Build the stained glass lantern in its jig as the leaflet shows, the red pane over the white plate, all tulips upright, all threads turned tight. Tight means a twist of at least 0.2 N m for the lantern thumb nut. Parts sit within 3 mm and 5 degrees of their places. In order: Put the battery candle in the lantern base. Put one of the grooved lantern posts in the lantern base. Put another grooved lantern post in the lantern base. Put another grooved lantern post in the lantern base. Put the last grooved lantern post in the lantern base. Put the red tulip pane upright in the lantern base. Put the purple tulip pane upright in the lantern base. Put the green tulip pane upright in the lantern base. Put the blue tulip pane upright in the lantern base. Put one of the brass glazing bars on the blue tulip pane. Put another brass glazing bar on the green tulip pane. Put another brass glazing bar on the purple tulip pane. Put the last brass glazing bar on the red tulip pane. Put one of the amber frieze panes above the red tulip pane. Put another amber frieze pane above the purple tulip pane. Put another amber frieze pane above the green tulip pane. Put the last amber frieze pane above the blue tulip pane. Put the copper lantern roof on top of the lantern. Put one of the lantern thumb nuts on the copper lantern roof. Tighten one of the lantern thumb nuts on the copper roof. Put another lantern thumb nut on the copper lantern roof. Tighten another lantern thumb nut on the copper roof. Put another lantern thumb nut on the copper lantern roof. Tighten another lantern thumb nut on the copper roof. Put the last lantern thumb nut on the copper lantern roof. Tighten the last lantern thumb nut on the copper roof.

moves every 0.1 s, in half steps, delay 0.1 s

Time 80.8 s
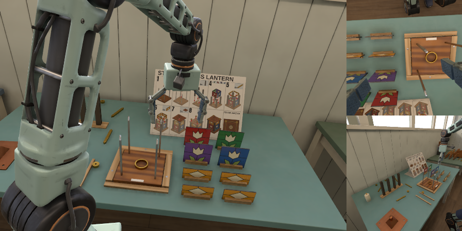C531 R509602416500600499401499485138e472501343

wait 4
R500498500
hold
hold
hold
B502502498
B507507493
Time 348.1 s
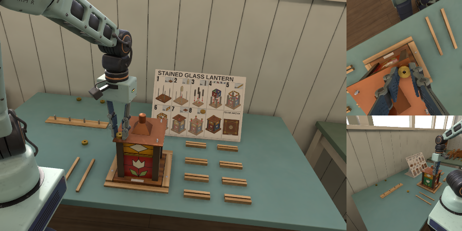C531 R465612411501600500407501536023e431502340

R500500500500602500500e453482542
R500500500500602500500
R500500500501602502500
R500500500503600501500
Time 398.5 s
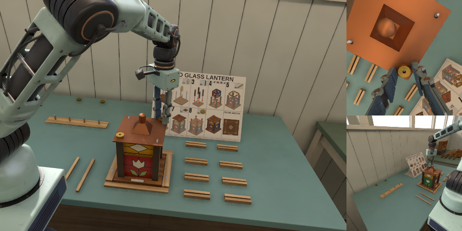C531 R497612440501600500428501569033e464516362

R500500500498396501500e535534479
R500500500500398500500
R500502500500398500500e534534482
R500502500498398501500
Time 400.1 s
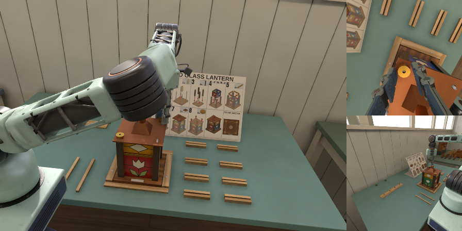C531 R497611439500600500554500416033e486546352

hold
hold
R500500500500500500467
hold
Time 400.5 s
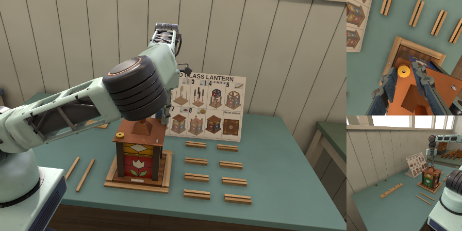C531 R497611439500600500554500416033e486546352

hold
hold
R500500500
hold
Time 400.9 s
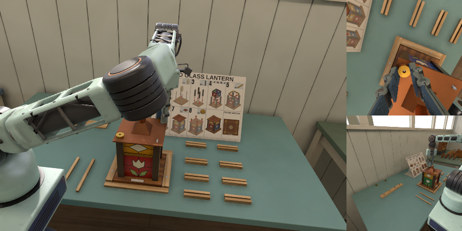C531 R497611440500600500554500416023e486546352

R500500500500524500500
R500500500500566500500e488478502
R500502500500596500500
R500502500500602500500e480464503
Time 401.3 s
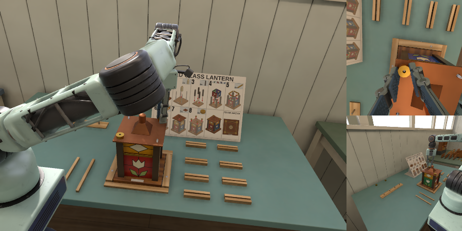C531 R497611440500600500524500403023e485543353

R500502500502602499500
R500502500501604497500e476464504
R500502500499604498500
R500502500500604500500
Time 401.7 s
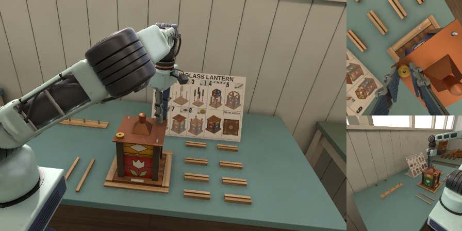C531 R497612440501600500447500415023e480535353

R500502500502604499500e474464509
R500502500502604499500
R500502500500604500500
R500502500500604500500e468464517
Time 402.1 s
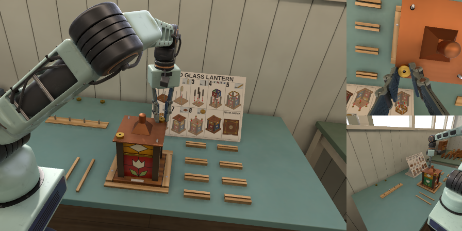C531 R497612440500600500402501478023e474527356

R500502500500602500500
R500502500500604500500e469470519
R500502500501604497500
R500502500501604497500e469472519
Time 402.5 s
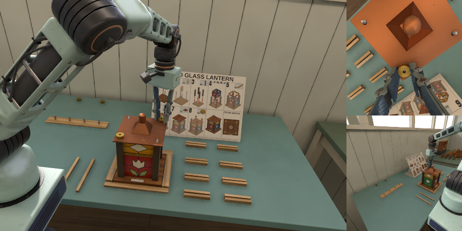C531 R497612440500600500416500554023e467519360

R500502500500602500500
R500502500500604500500
R500502500502604499500e469478521
R500502500502604499500
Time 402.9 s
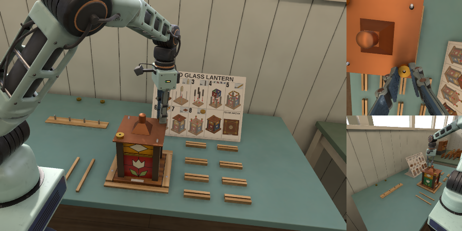C531 R497612440500600500479500598023e460513365

R500502500500604500500e474484522
R500502500500604500500
R500502500502604499500e477486519
R500502500502604499500
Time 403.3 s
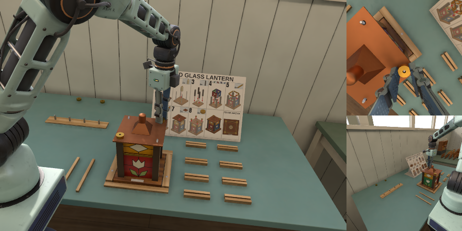C531 R497612440500600500555500584023e454510370

R500502500502606499500
R500500500500604500500e481492517
R500500500500580500500
R500500500500540500500
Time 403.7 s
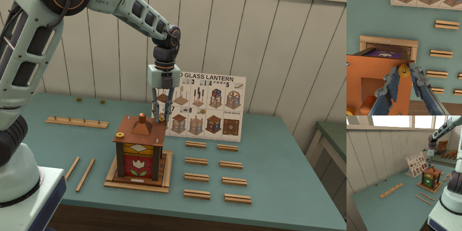C531 R497612440500600500597500522024e449508374

hold
hold
R500500500500502500513
hold
